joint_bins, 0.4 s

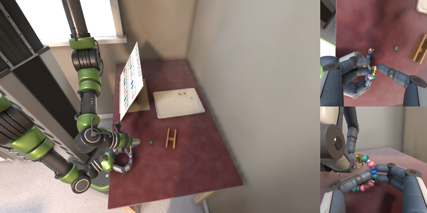R joints 14 -1 36 97 -86 -53, 432 -99 38, 88 48 -2, 47 -88 -5, 6, tips 0 -12 129, 12 12 131, -12 11 130. L joints -57 14 68 -52 -92 -94, 404 -67 76, 6 29 -96, 85 49 20, 15, tips 0 17 130, 12 -15 130, -12 -16 131. Torso joints 755. Base. Camera 625 -303 732, -20 61 -77, 94 35 2

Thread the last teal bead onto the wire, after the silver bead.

128 128 128 128 128 128 0 128 128 128 128 128 128 128 128 128 128 128 128 128 128 128 30 128 128 128 128 128 128 128 128 128 128 128 128 128
